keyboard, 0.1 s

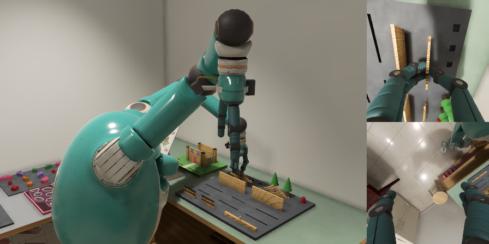R 99 264 748, 0 100 0, -1 0 100, 126, tips 0 -75 146, 12 74 147, -12 74 147. L 265 715 1602, 8 99 6, 77 -10 64, 0, tips 0 8 145, 12 -9 147, -12 -9 146. Base. Camera 789, 0 28 96, 100 0 0

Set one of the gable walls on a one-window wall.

L> r5 x1
